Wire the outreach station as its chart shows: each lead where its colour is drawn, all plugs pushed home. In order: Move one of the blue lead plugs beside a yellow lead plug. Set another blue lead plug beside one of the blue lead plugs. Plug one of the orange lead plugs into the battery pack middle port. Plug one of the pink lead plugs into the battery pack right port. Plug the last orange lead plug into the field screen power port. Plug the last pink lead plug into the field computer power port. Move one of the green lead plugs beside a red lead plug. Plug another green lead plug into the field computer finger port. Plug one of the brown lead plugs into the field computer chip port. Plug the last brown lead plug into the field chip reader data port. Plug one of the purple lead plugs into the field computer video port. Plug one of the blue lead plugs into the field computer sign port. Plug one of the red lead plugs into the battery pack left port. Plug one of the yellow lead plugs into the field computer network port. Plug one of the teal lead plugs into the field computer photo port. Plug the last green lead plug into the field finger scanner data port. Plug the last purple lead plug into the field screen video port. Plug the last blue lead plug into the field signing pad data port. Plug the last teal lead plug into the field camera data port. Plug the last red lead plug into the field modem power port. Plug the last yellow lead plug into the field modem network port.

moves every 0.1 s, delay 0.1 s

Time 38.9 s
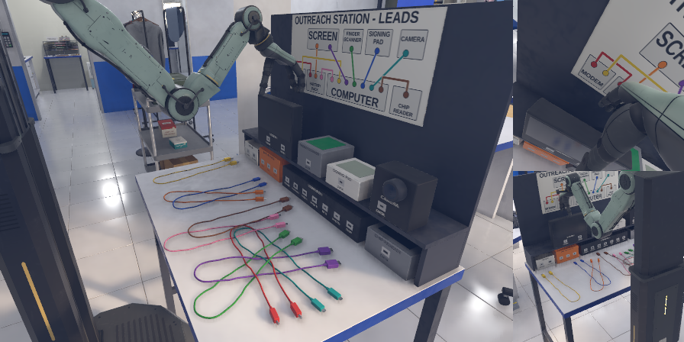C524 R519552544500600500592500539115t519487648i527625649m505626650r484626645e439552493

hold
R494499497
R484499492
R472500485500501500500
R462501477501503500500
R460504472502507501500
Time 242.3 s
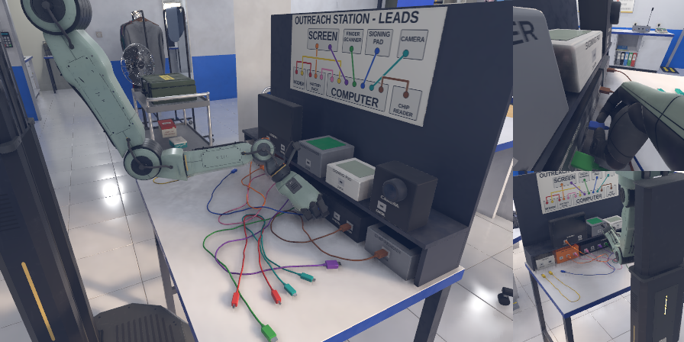C524 R546632464549584524540503408001t520541628i524567631m508555575r486551567e418585463

R504499503
hold
R504499504
R505499505
hold
R506499505
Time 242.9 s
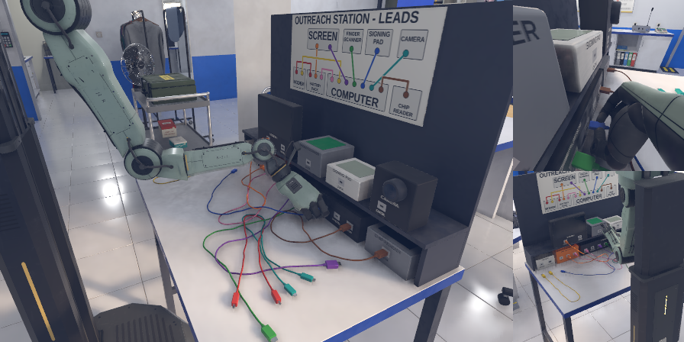C524 R546632464549584524540503408001t519541628i524567631m508555575r486551567e418585463

hold
hold
hold
R505499505
R506499505
R507499506
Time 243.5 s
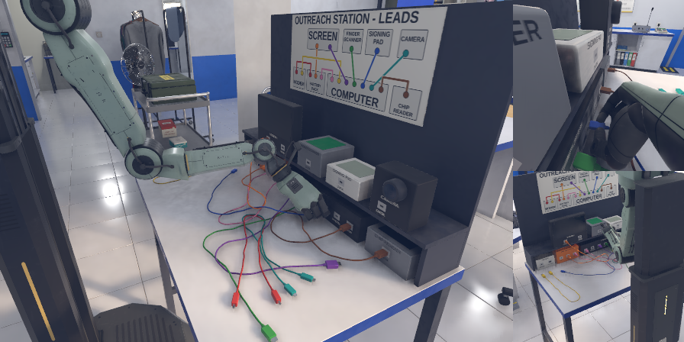C524 R547633465549584524540503408001t519541627i524568631m508555575r486551567e419584463

R507500506
R507500506
R507499506t507521490i505477484
hold
Rt506522488i505478485
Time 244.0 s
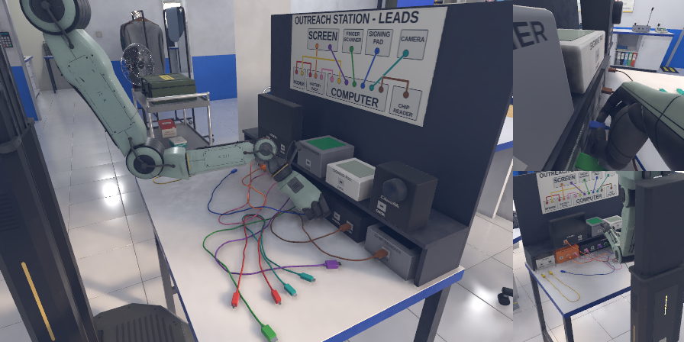C524 R547632465549584524539503408001t519541627i525567631m508555575r486551567e420584464

R504500504
R501500502
hold
R501500502
hold
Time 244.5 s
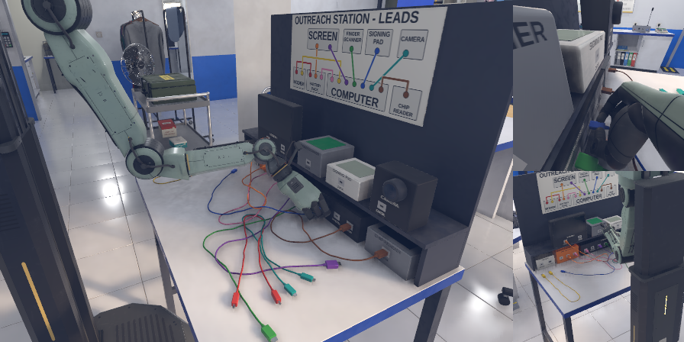C524 R547632465549584524540503408001t519541627i524567631m508555575r486551567e419584464

hold
R502500502504499501500t503512495i502488494
R502499501508499503500t500500501i500499500
R502499500508500504500t500499500i500501500
R501498500506500503500
R498492499503500502500t501500499i500501500
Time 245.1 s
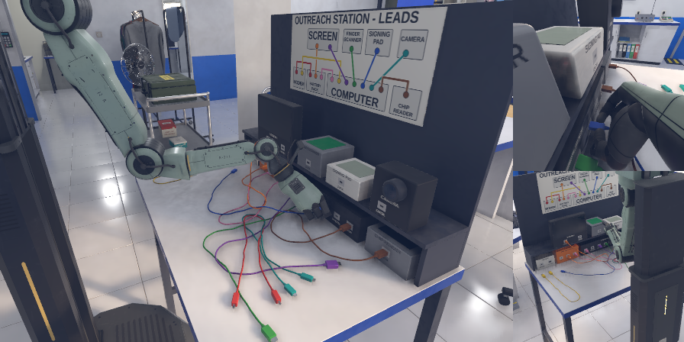C524 R547632465546583531540512409003t519540628i524568631m508555575r486551567e420584462

R493485495501501501500t501499499
R485486489500504500500t501496499i500504499m500500501r500500501
R478493483499507500500t501496500i499506499m500499506r500498505
R471499476499511500500t502499501m500497509r501497508
R464502470499514501500m500498509r501497508
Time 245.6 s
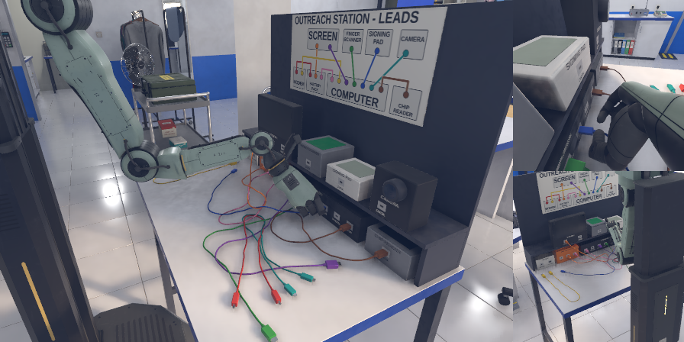C524 R541627460547583530534515407008t520536627i524573631m508554577r486551569e415586461

R461503467498515501500m500500507r500499506
R462503466498516501500t501501501m500501505r500500504
R469502468498517501500
R478502471498518502500m499500502r500500502
R489502475498518502500
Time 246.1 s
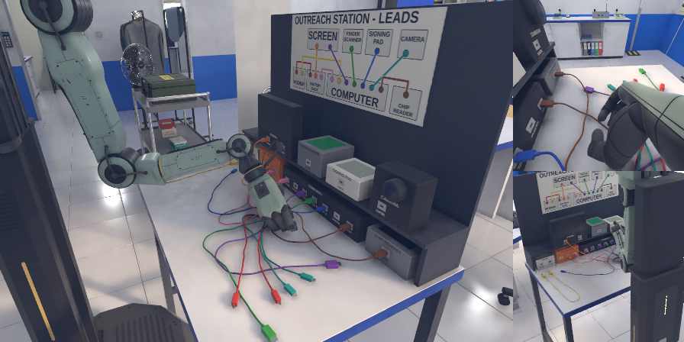C524 R522627442553584514506513401008t522538629i524576631m508553588r487548579e401589459

R498501479498519502500m500500501
R504501482498519502500
R508500483498518502500
R510500484498518503500
R510500485498518503500
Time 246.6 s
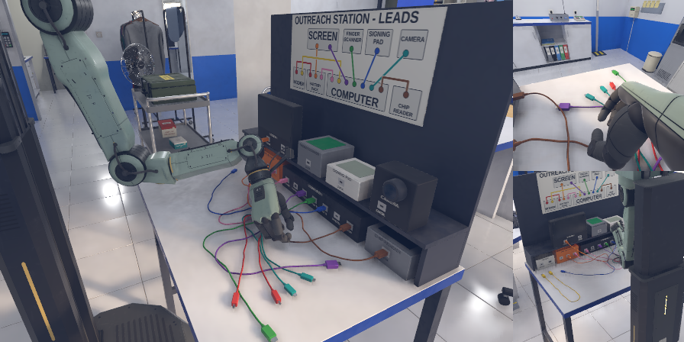C524 R520628430551586493471510405007t522538629i524576631m508553589r486548580e411587459

R509500484499518502500
R509500484499518502500
R507499484499518502500
R504500482499518503500
R498501479500517503500
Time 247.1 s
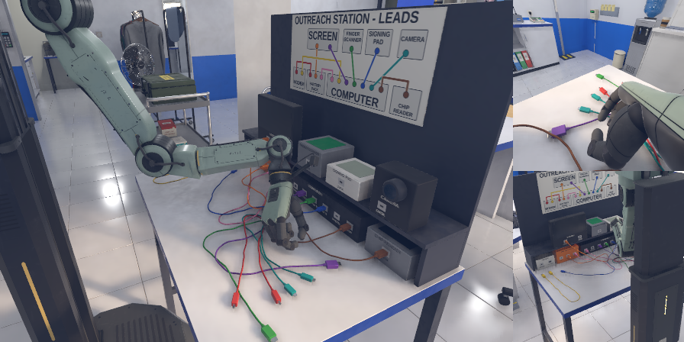C524 R524628420542587475440506421007t522538629i524576631m508553589r486548580e430580459

R491501477500517502500
R482503474500518502500
R475504471500518502500
R471504468500517503500
R471504469500517503500
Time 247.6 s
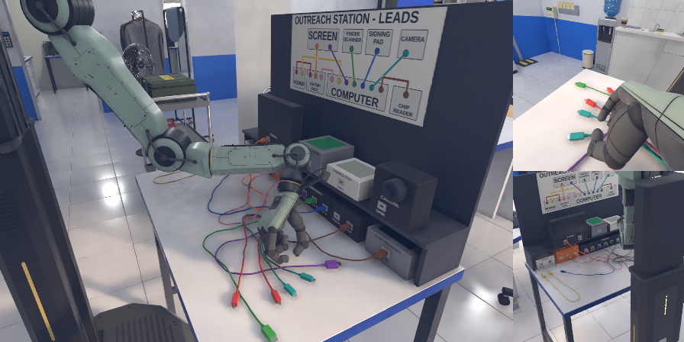C524 R518630407529588463418503443007t522538629i524576631m508553589r486548580e439575454

R476504475500514502500
R483503483500509501500
R491501492500505501500
hold
R500500500
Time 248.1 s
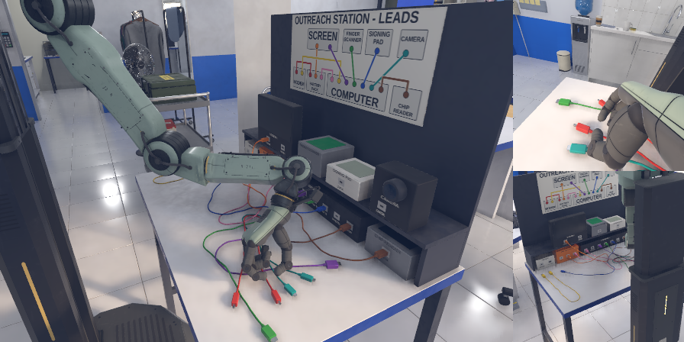C524 R505632394516589458406501465007t522538629i524576631m508553589r486548580e439574448

hold
R500501498
R503504492
R506508485
R505513486
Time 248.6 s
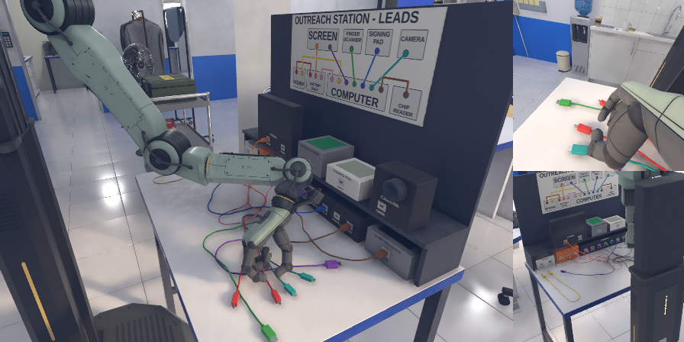C524 R505632392516589458406500465007t522538629i524576631m508553589r486548580e440574447

R503515490
R495511492
R488504494
R484501495
R485501495
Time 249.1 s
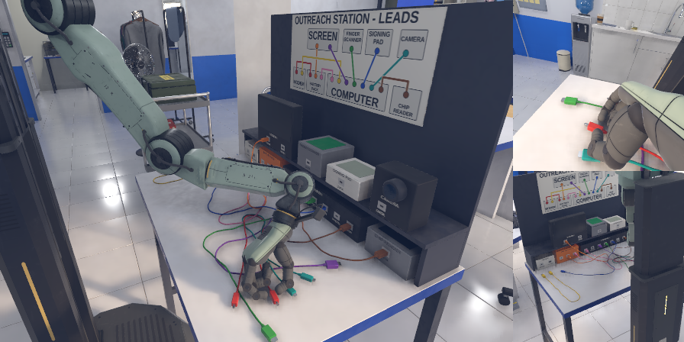C524 R504638386516589458406500466007t522538629i524576631m508553589r486548580e441573445

R491505497
R497508499
R500506500
hold
Ri500499500
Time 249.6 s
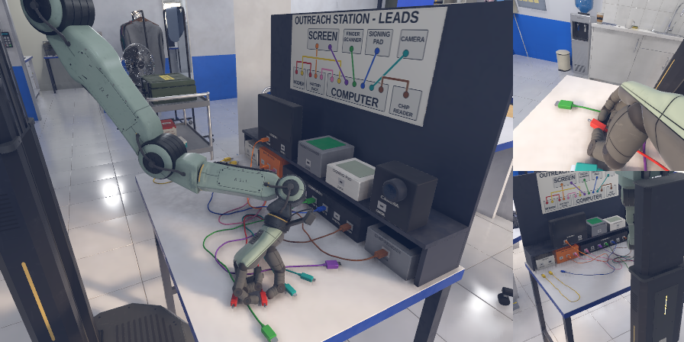C524 R500640385516589458406500465007t523538628i524576630m508553589r486548580e437575445

Rt499500500
Rt500502499i501496499m500500497r500500497
R499502502t500504498i501495498m500499496r500500496
R498501504
Rt500502500m500500496r500500496
Rt499497502i499502502m500500496
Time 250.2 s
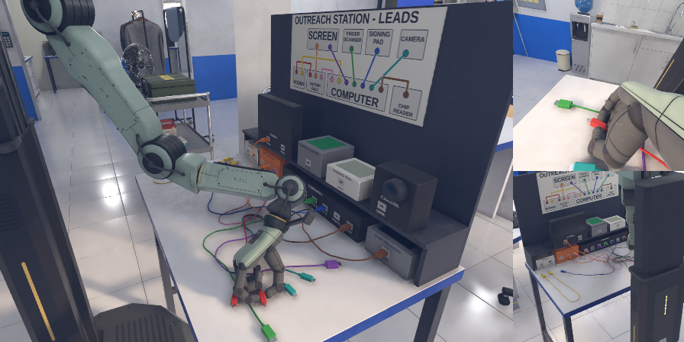C524 R500641385516589458406500465002t523541627i524572629m508552586r486548577e436576445

Rm500501497r500501498
R500500501t500498501m500500501r500501501
Rt500500501i500500501m500500504r500500503
Ri500499500r500500503
Rm500500503r500500503
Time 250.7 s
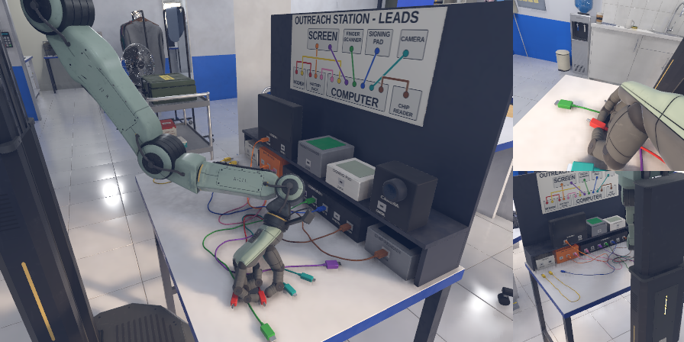C524 R500640386516589458406500465004t522539628i524573631m508552583r486549574e436576445

hold
Rt500505498i501495498
Rt501513494i502488494m500500498r500500498
Rt502520489i504481489m500500496r500500497
R500501500t502517491i503484490r500500497
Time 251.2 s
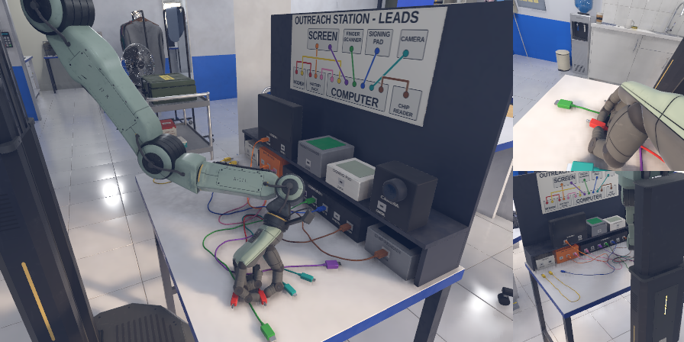C524 R500640386516589458406500465000t523543627i524570630m508552586r486549577e436576445

Rt502513494i503487493m500500496r500500497
Rt501509496i499491495m500500496r500500497
Rt501510496i495491495r500501497
Ri499489495m500500496r500501497
R500497500t502513494i502486493r500501497
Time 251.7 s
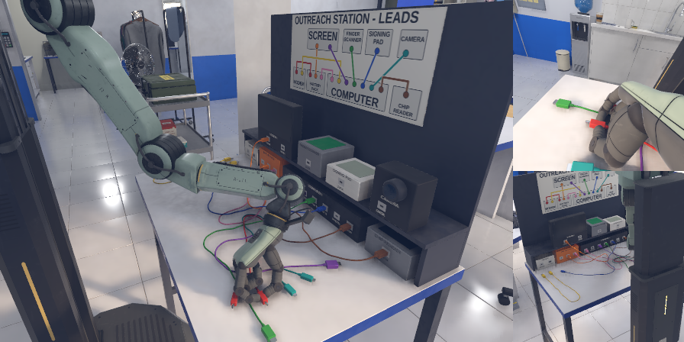C524 R500640386516589458406500465000t522544627i525571630m508552580r486549572e436576445

R499490501t503516493i503484491m500501497r500501497
R499483502t503513495i502487493m500501498r500501497
R499481504t502510496i498489494m500501498
R499485503t502511494m500501499r500501499
R500493502t502513493i500486492
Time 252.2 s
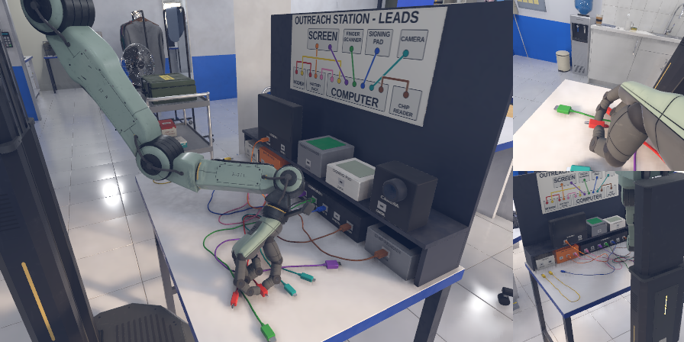C524 R499634387516589458406500465000t522544628i527570631m508553576r486551568e435577446

R500498500
Rt502510495i502489494
R500500500
hold
R502499504500498500500
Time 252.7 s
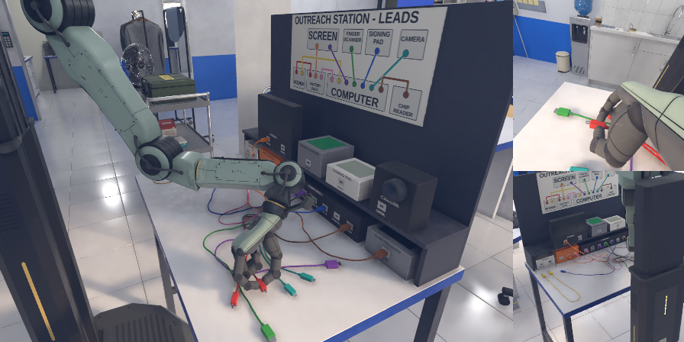C524 R499632387516589458406500465000t521544628i525570631m508554575r486552567e434577446

R506497510500495500500
R511494518499491500500
R516492527500486500500
R519491533500482500500
R520489534500481500500
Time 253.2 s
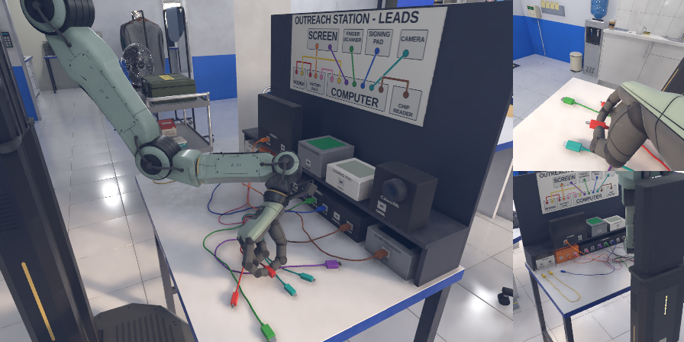C524 R505629397523589461414500449000t521544628i525570631m508554575r486552567e432578450

R516490535500482500500t502511495i502488493
R508493538500482500500
R498495542500482499500t502512494i502486492
R489497544500482499500t503515492i503484490
R482498544500483499500t503517491i504482489
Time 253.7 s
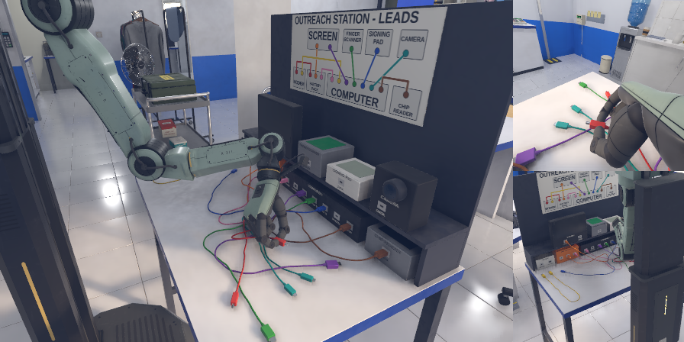C524 R511625417534589470434500425000t520544628i524570631m508554575r486552567e423583459

R480499545500483499500t503519489i504480487
R481500545500483500500t504521488i505478485
R481500545500484500500t504522487i505477484
R481500545500484499500
R481500545501483499500
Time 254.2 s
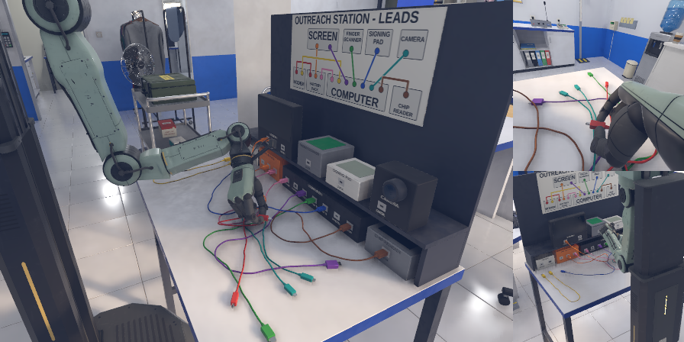C524 R500624445543589483465499406000t520544628i524570631m508554575r486552567e402589462

R480499544501483500500
R480499544501484500500
R480501545501485500500
R480501545501486500500
R479501544501487500500
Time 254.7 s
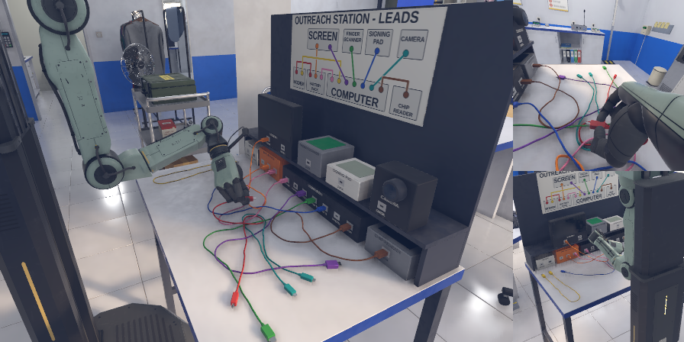C524 R489624471547588497495499400000t520544628i524570631m508554575r486552567e389590460

R478502544501488500500
R478502544501489500500
R478501543501489500500
R478501544501489500500
R478502544501489501500
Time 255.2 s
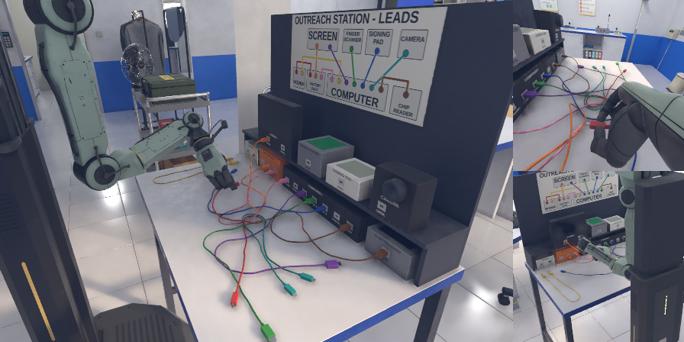C524 R477624496548588507517499401000t520544628i524570631m508554575r486552567e385590457

R479502544501489501500
R480502545501490501500
R484503547501491501500
R493504549501493501500
R501504550501495501500
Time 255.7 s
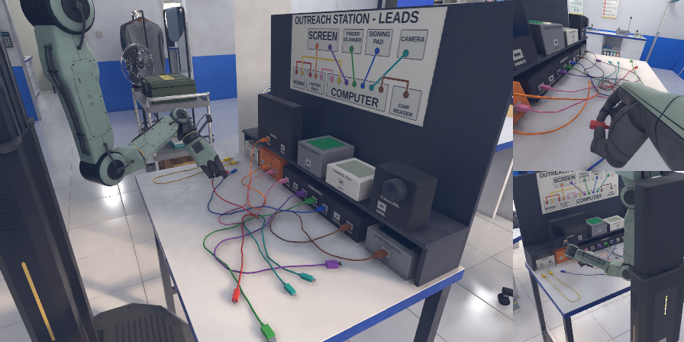C524 R467625522545588516535499406000t520544628i524570631m508554575r486552567e388590462

R508505549501497501500
R516506546500498502500
R526506542499498502500
R535506535499498502500
R541506526499499502500
